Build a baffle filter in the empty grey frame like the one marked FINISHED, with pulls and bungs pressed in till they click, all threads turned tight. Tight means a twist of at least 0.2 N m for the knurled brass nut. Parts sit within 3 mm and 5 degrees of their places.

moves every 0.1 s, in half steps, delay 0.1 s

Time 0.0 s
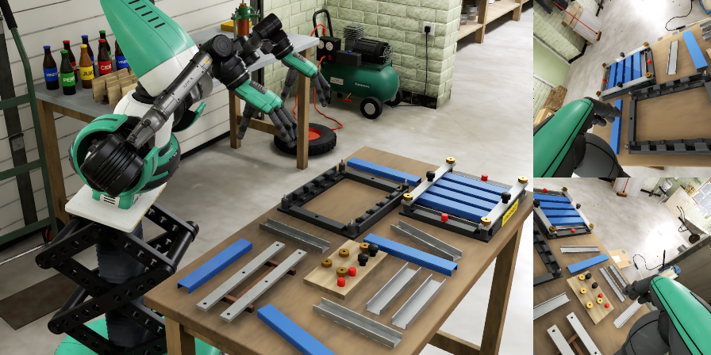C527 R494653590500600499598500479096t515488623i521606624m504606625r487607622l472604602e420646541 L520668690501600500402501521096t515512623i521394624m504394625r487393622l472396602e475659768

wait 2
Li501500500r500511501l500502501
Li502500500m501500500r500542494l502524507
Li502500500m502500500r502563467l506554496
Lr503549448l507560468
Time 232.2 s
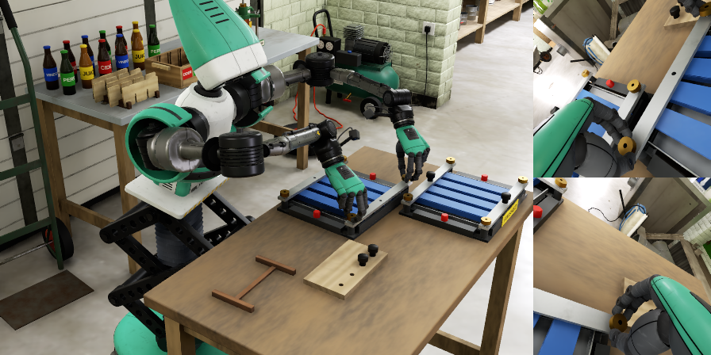C527 R548720621502600499553498416016t515532624i525563625m506564625r490542556l478541551e483657577 L594720676501600499471502596017t516469624i524438625m506437624r490457555l478459551e538672767

R498500501500608500500e547482577 L498500501499608498500e544504425
R498500501500610500500e539480579 L500500500499612498500
R497498499500604500500t501513496i498491498m500494498e530476575 L500500500502606499500t501487496i499507498m500506498
R498498501500580500500t500504499i499498499m500498499e518488552 L500500500502580499500t500496499i500502499m500502499
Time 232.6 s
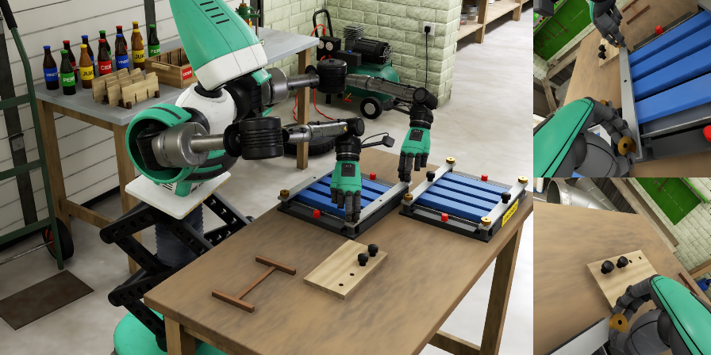C527 R548721621501600499478499402016t516532624i525563625m506563624r490542556l478541551e492653593 L594720676501600498547502588017t516469624i524437625m506437624r490457555l478459551e547673752

R498498501500550500500t499500500i500501500m500501500e510498528 L498500501502550499500t500501500i500499500m500499500
R498498501502522499500t499499500i500501500m500502500 L498498501502524499500t499501500m500499500
Rt500499500i500502500m500502500 L498500501502508499500t499502500i499499500m500498500
Rt500498500i500502500m500503500 Lt499502500i500498500m500498500
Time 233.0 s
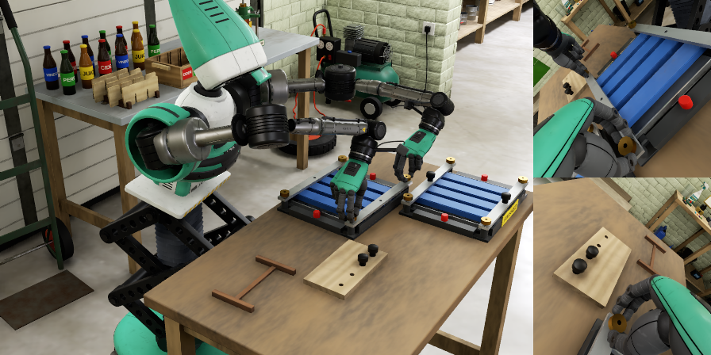C527 R548720621500600498440499420021t516530624i525565626m506565624r490542556l478541551e495651601 L594720676500600498579501561021t516471624i525436625m506436625r490457555l478459551e551673739

R500498500500500500500t500497499i500503499 Lt499503500i500496500m500496500
Rm500501500 Li500497500m500498500
R500500500501498502500t500498500i500502500m500501500r500499502l500499502 L500498500500498500500i500497500m500498500r500501502l501502502
R501500497501486502500t499498501i499501501r501497503l500499504 L500498500502486499500t500501500r500502506l500502505
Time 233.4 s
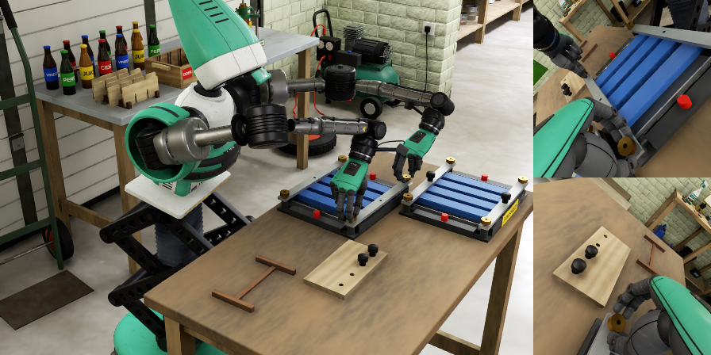C527 R548720621500600498440499420026t516527623i525568625m506568624r490542556l478541551e495651601 L594720676501600498579501561027t515474624i524432625m506432625r490457555l478459551e551673739

R501498497501466502500t499498501m500501501r500499506l500499503 L498498501503466501500t500501500r500501504l500502505
R499498498501434502500r500499504l501499505 L499498503502432499500i499500500m500499501r500501506
R498498501500406500500e469462467 L499498503500406500500r500501505l501500502
R498498501500394500500m500501500r500500502l501499504 L496498502499394498500r500501505l501500502
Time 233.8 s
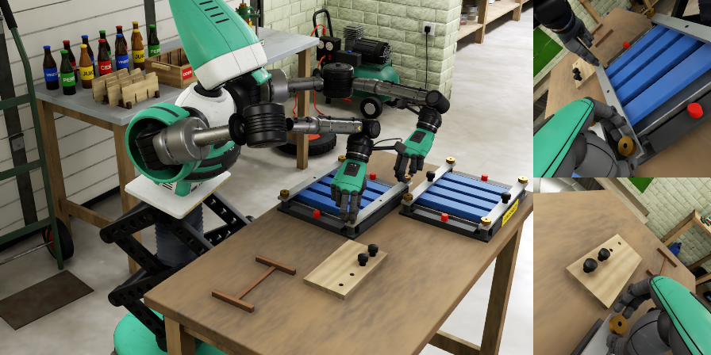C527 R548720620499600499464499407029t515525624i524569626m506569625r490540562l478540556e493649598 L594720676501600500560499580029t515475624i524431625m506431625r490459561l478461556e549673747

R497498499500392500500r500500502l500500502e452464446 L496498500499392498500r500500502
R497500499500398500500r500500502 L497498499497396499500l500500502
R497498499500404500500r500500502 L499498498497402499500e469488548
R500498500500408500500e442492436 L499498498497408499500
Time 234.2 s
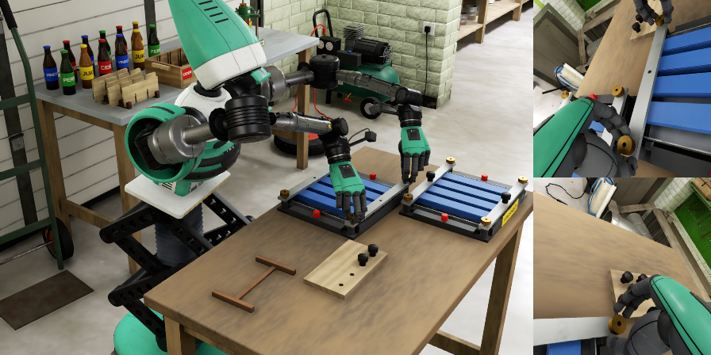C527 R548720621500600499541499409030t515525624i524569626m506570625r490540564l478539559e483642587 L594720677501600501485500599029t515475624i523431625m506431626r490460566l479461558e540672765

R499500498500410500500 L497498499498410501500
R499498498501410502500e439506439 L499498498500408500500
R499500498503406501500 L499500498500404500500
R499500498502406499500 L501498497500402500500
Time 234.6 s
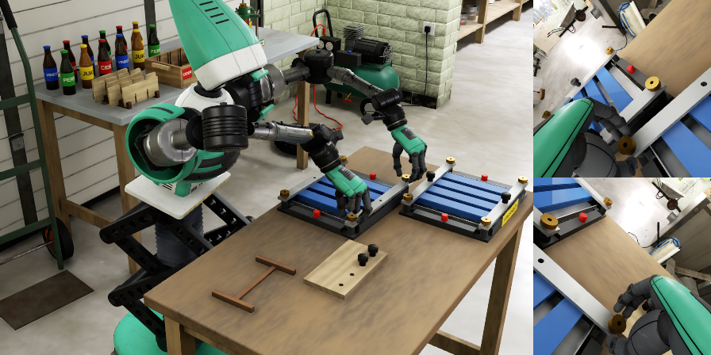C527 R548720621499600499590500457030t515524624i524569626m506570625r490540565l478539559e471642574 L593720676500600500426500567029t515475624i523431625m506431626r490460566l479461559e537670769

R498502496502412499500e454524459 L502500499500408500500
R501500497501418502500 L502500499502416499500
R503498496501422502500 L500500500502420499500e533484438
R504500498502424499500e492556472 L500502500503422501500
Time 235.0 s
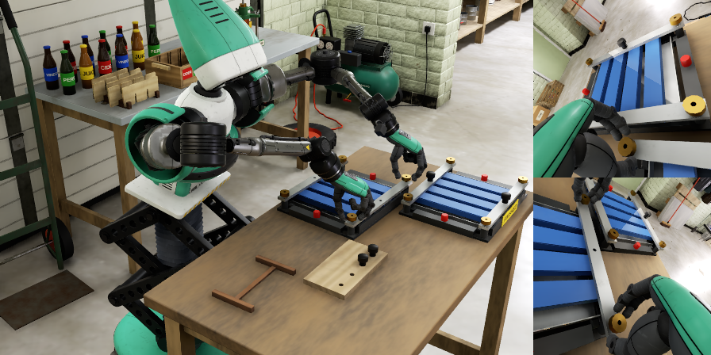C527 R547720621499600498595501530030t515524624i524569626m506570625r490540565l478539559e461648563 L594719676501600499400501499029t515475624i523431625m506431626r490460566l479461559e544667757

R502500499502426499500t500501500i500498500m500499500e502584474 L500500500503422501500t500501501m500501500
R500502500503420501500t500505500i500494500m500495500e516604483 L500500500501418502500t500497501i500505500m500506500
R500502500501408502500e534606500 L500500500501408502500t500496500
R500500500502414499500t500505500m500495500 L500502500501414502500t500494500i500505500e518492423
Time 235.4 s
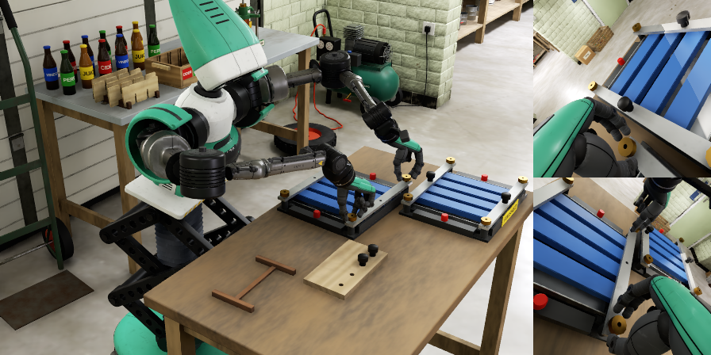C527 R548720621499600499569501572027t515526624i524567626m506568625r490540565l478539559e462663560 L594720676501600498414500450028t515475625i523432625m506433626r490460566l479461559e548666746

R500502500502438499500t500505499i499497499m500498499 L497502499501440502500t500494499m500503499e510480441
R501498502500470500500t501512497i499494498m500495498r500501498l501500498 L498498501503472501500t501487496i499505498m500506497r500500498l500499498e502478470
R499498503500504500500t501520493i499490497m500492496r500500497 L498498501501504502500t503480494i499509497m499510496r500500497l501500497e497478495
R498498501500538500500t500520493r500500497l501500497 L500498500501536502500t503481494l501499497
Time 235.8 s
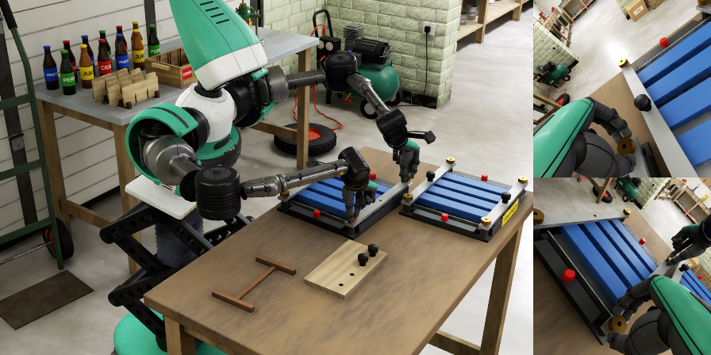C527 R548721621499600500530500595018t516530624i523562625m506563625r490540564l479539558e468672562 L594720676501600500444500417019t515470624i523437625m507436625r490460564l479461558e550662735

R500498500498568501500t500521493i498490497m500491497r500500497 L499498503500568500500t503480493i499510497m499510496r500500497l501499498
R500498500497586499500t501520493r500500497l501500498 L499498503500586500500m500510496r500500497l500500498
R500498500499590498500r500500497l500500498 L499498503500588500500t500481493l500500498
R500498500500586500500t502518494i499491497r500500497l500500498 L501498502500586500500t499481494m501508497r500500497l500500498
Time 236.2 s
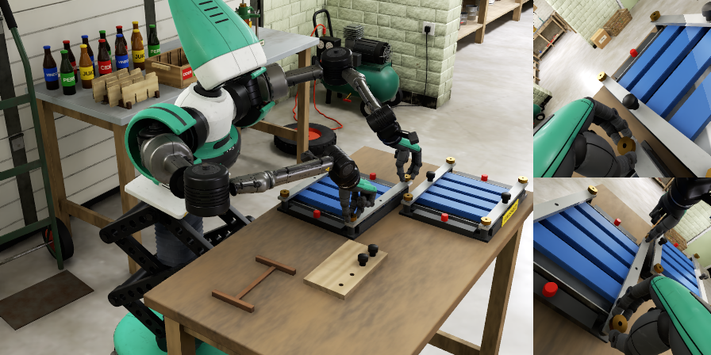C527 R548721621499600499568501574017t515531624i524561625m507564625r490540561l479539556e462668559 L594720676500600500414500448016t518469624i524437625m505438625r491460561l479460555e548661745

R500498500500584500500t502514496i499493498m499493498l500500498e503454510 L501498502500586500500t498482494l500499498
R500500500500584500500t501512496i499494498r500501498l500501498 L501498502500584500500t498483494i498508497m500507497r499499497l500499498
R500500500500586500500t501510497i499495498m499495498l500501498e529472521 L501498502498584501500t498487496i498506498m500505498l500499498
R500500500500590500500t501508498i499496499r500501498 L501498502498588501500t497489497i499505499
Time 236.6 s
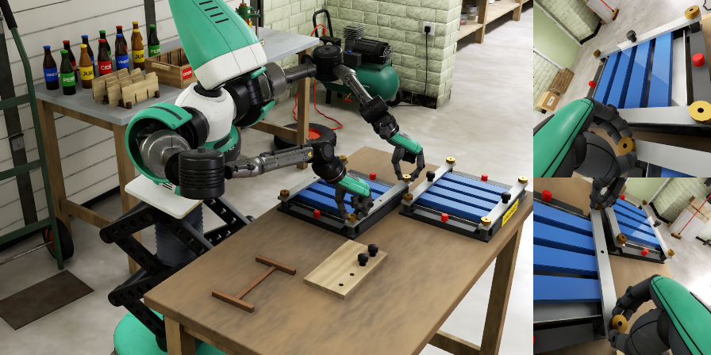C527 R548721621499600499598501519017t515531624i524562625m506564625r490540558l479540553e461659560 L594720676500600500400500510017t517469624i524437625m506438625r490459558l479459553e542664760

R500498500500592500500t501509498i499495499m500494498r499501499l500501499e557478540 L501498502498592501500t497488496r500499499l500499499e473512539
R500498500500592500500t501513496i499493498m500492497r499501499l500501499 L501498502498592501500t498487496i499507498m500506498
R500500500498590501500t501515495i499492497r500502499 L501498502497590499500i498506498r500498499
R500500500498590501500t501513496i499493498m500494498e565492559 L501500502497588499500t498489497m500505498
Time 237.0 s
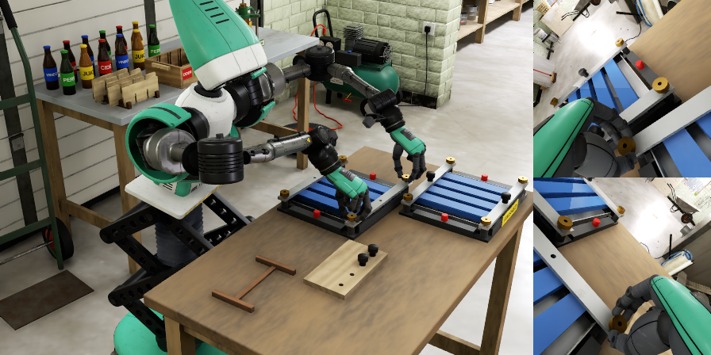C527 R548720621500600500588500453018t516530624i524562625m506564625r490541557l478541551e472655568 L594720676500600500428500569017t516469624i524437625m506437625r490458556l478458551e537667768

R500498500500590500500t501511497i498495499 L501498502500588500500
R500498500500590500500t501512497e554502560 L503498501500590500500
R500500500499594503500t501511497e550490569 L503500501498598501500t498487496i499507498m500507497
R499500498498602501500t500510497i499495498m500495498e547492572 L503498501499604503500e542516429
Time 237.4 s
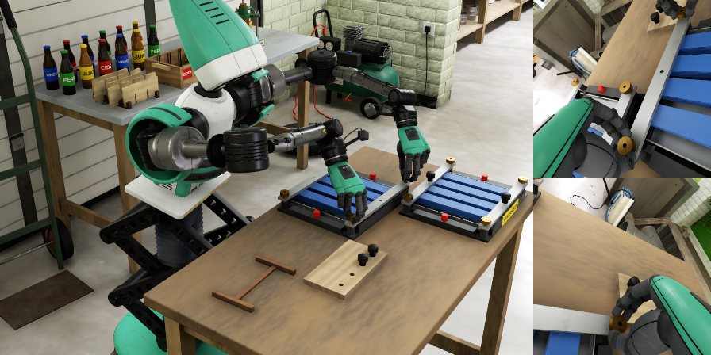C527 R548720621500600500531500405018t516531624i523562626m506564625r490543556l478541551e488654585 L594720676501600500495500600017t516469624i524436625m506437625r490457556l478458551e541670762

R498500501500608500500t500508498i500496499m500497499e541490573 L502500499501608502500i499508498
R497500499500608500500t500506498e533486571 L500500500501608502500t498489497i499508498m500506498
R500498500500584500500t500503500i500498500m500499500e521484557 L499498498499588503500t499495499i499503499m500503499
R500498500500554500500t500501500i499500500m500499500e511492535 L499498498499556503500t500501500i499500500m500501500
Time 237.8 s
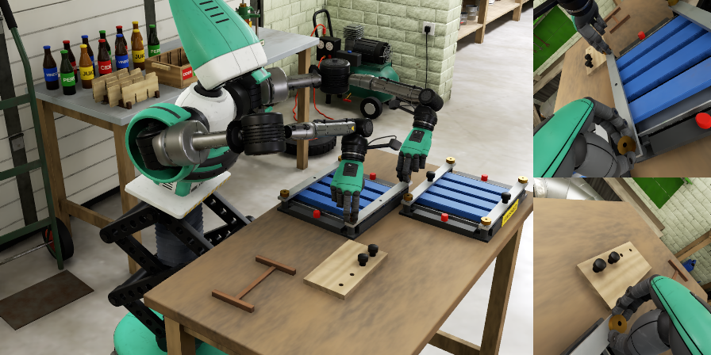C527 R548721620499600499463499407018t516530624i524562625m506564625r490543556l478541551e493652596 L594720676501600500560499580017t516468624i524436625m506437625r490457556l478458551e548672747

R498498501500528500500t500499500i499501500m500501500 L500498500500528500500t500501500i500498500m500499500
Rt501499500i499502500m500502500 L498498501500512500500t500501500i500498500m500498500
Rt500498500i500502500m500502500 Lt500502500i500498500m500497500
Rt500496500i500504500m500504500 Lt500504500i500496500m500496500
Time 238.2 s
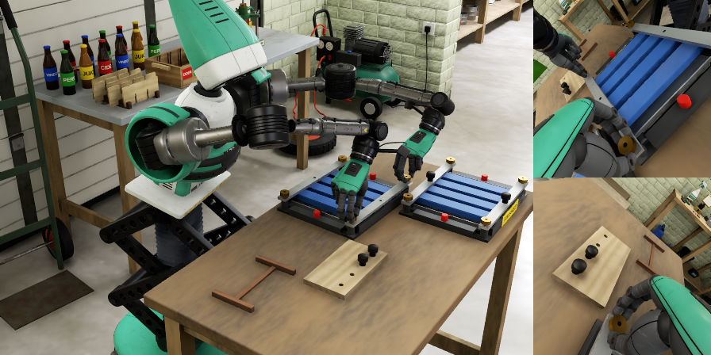C527 R548720620499600499440499420022t516528625i523564626m507566625r490543556l478541551e495651601 L594720676501600499579500561021t516470624i524434625m506435626r490457556l478458551e551672739

Ri500506500m500503500r500498504l500500503 Li500497500m500496500
Rr500499504l500499503 Lt500503500r500501502l500501502
R500500500500498500500t499499500i500502500r500498507l501498506 L500500500500498500500t499502500r500501504
R500500500500488500500 L500500500502486499500r500503505l501502505
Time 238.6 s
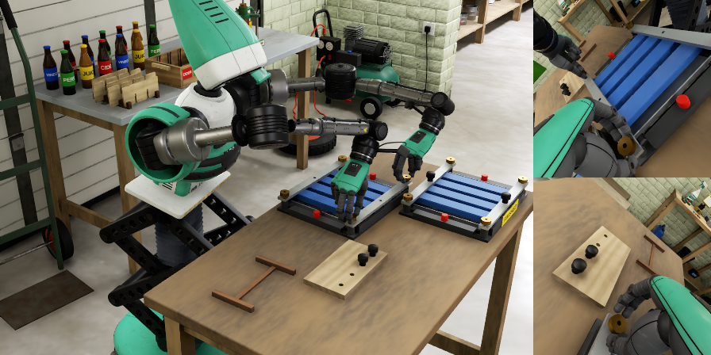C527 R548720621499600499440499420030t516525625i523570626m507569626r490541559l478541553e495651601 L594720676501600499580500561029t516474624i524431625m506431626r490457556l478458551e551672739

R500498500502472499500r499500503l500500503 L499500498502472499500r500501506l500501503
R500496500502440499500r500500502l500500502 L497498499500440500500r500500504
R497498499500410500500r500500502e468460469 L498498501500410500500r500499503l501501503
R498498501499396498500 L497498504500396500500r500500502
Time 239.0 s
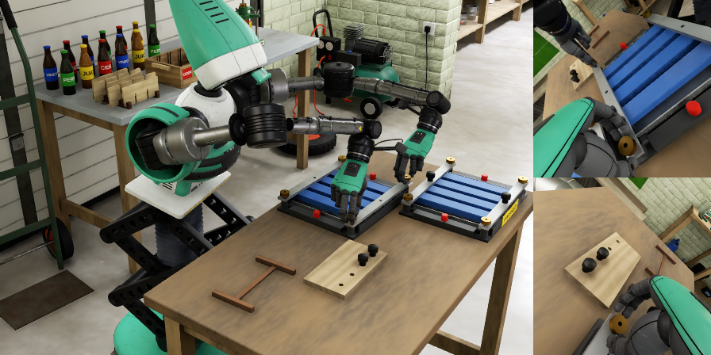C527 R549720620499600500461500408031t515524625i523570626m507570626r490541564l478540558e493649598 L594720676501600500562499578030t515475624i524431625m506430626r490459563l478460556e549672746

R498498501499394498500r500500501l500500501e453462450 L496498502499392498500l501501503
R497498499500398500500 L497498499497396499500r500501501e456484575
R497498499500404500500 L497498499497402499500
R499498498500408500500 L499498498499406498500
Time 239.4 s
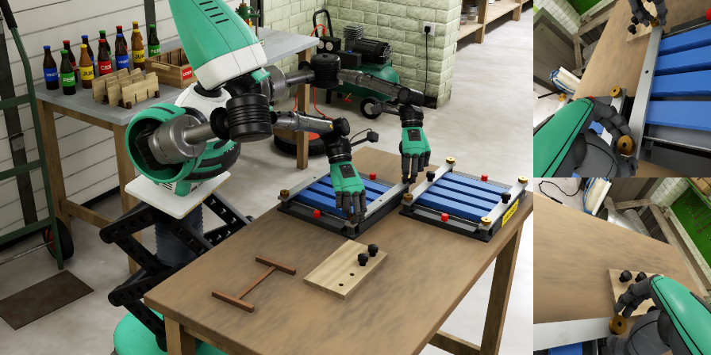C527 R548720621500600500537500407031t515524625i523570626m507570626r490540566l478539559e484641588 L594720676500600501489499599030t515475624i524430625m506430626r490459565l479461559e540671764

R497502499500410500500e444506437 L497500499499408498500
R499500498500410500500 L499498498499408498500
R499500498500406500500e439518439 L499498498500406500500
R499500498500404500500 L501498497500404500500
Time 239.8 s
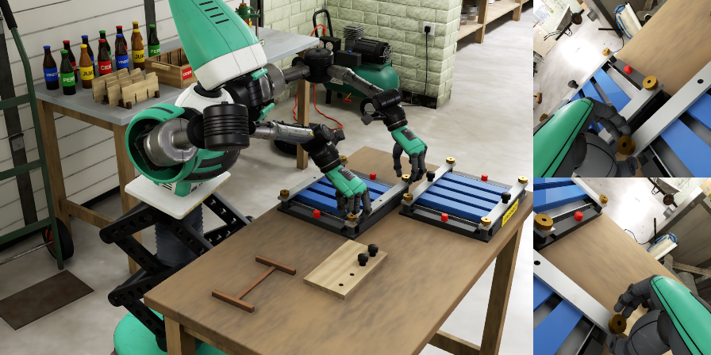C527 R548720621500600499588500453031t515524625i523570626m507570626r490540566l478539560e472642574 L594720676500600500428500570030t515475624i524430625m506430626r490460566l479461559e537669769

R499500498502410499500e450522456 L502498499501408497500
R501500497503418501500 L502500499502414499500
R503498496503422501500 L500498500500420500500e530480441
R504500498502426499500e489550474 L500500500500424500500
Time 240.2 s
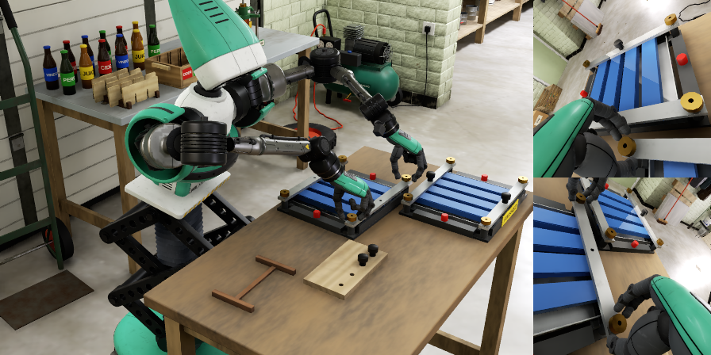C527 R548721621499600499597501526031t515524625i523570626m507570626r490540566l478539560e461648564 L594720676500600499400500502030t515475624i524431625m506430626r490460566l479461559e543665758

R502500499502428499500e500576475 L500498500503426501500
R500502500501424502500t500505500i500494500m500495500e512596480 L499502498503422501500t500496500i499505500m501505500
R502498499500414500500t500506500i500493500m500494500e529604496 L501500497503412501500t500495500
R499502498500410500500m500495500 L500502500501412502500i500506500m500506500
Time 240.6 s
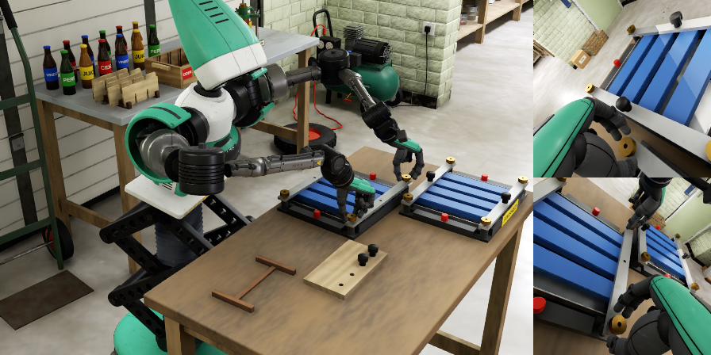C527 R548720621500600500573501569028t515525625i524568626m507568626r490540566l478539560e462661560 L594720676501600499411500454028t515475624i524432626m506431626r490460566l479461559e548664747

R500502500502430499500t500506499i500497499m500497499 L498500501501432502500i500502499m500502499e511492440
R501500502502460499500t501513496i499494497m499494497r500500497l501500498 L498500501501460502500t501491498i500504499m500505498r500500499l500499499
R499500503500496500500t501519493i499491496m499492496 L498498501501496502500t502483495i499507498m500508497r500500497l500500498e500488491
R499500503500528500500t500517494i499493497m500494497r500500497l501500497 L498500501500528500500t503479493i498510497m499509496l501500497e496490518
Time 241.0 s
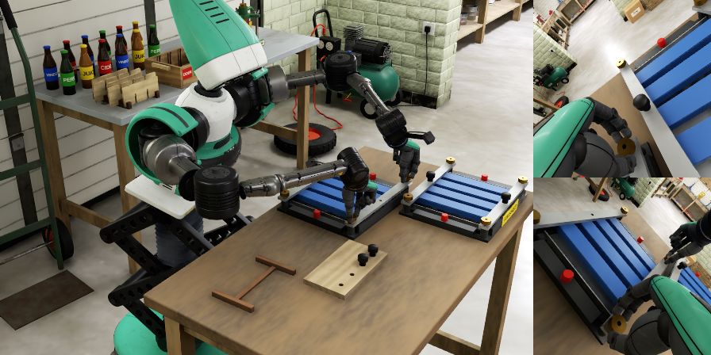C527 R548721620500600500531500595019t516529625i524563625m506563625r490540565l479539559e468672562 L594720676501600499444500417020t515471624i524436625m507436625r490460565l479461559e551663735

R500498500498560501500t500519494i499492498m500493497r500500497 L498498501500560500500r500500497l501500497
R500498500498582501500t502520494r500500497l501500498 L498498501500582500500i498511496m499510496r500500497
R500498500499588498500i499491498m499491497r500500497l500500498 L499500503500588500500t501481494m500509497r500500497l500500498
R500498500499586498500r500500497l500500498 L501498502500586500500r500500497l500500498
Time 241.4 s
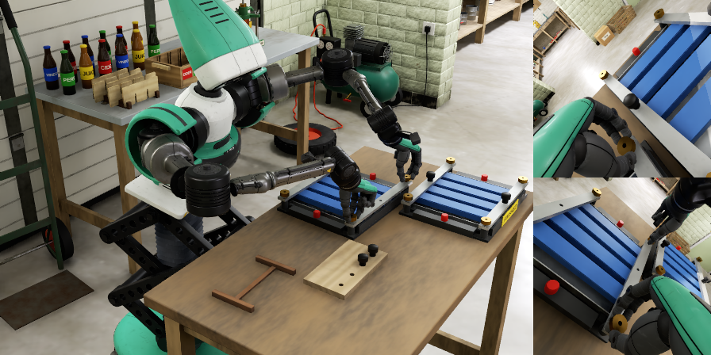C527 R548721621499600500565501576017t515531624i524562625m506564625r490540561l479540556e463668559 L594720676500600500416500445017t517469624i523436625m505438624r490460562l479461555e549662744

R501498502500586500500 L500498500500584500500t499480493i499511497l500499498
R501500502500588500500t502517494i498492497r500501498l500501498 L500500500498586501500t498480493r500499497l500499498
R501500502500590500500t502515495i498494498m500493497l500501498 L501500502498590501500
R502498499500594500500t502513496r499501498l500501498 L499500503500594500500t499481494m500507497l500499499e466512556
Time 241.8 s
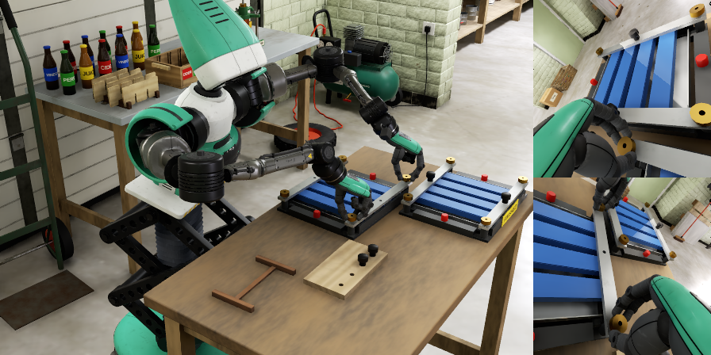C527 R548721621500600500598500521017t515531624i524562625m506564625r491540558l479540553e461661560 L594720676500600500400500507016t517469624i524437625m506438625r490460558l479460553e542665759

R502498499500598500500t502514496r499501499 L501500502500596500500t499483494i498509497r499499499l500499499
R502500499500596500500t502516495i499493498m500492497l500501499 L501500502498594501500t498485495i498508498m500506498
R502500499498592501500t502517494i499492497r500502499 L501500502498590501500t498486496r500499499l500499499
R500498500498588501500e564492557 L501500502499586503500r500498499
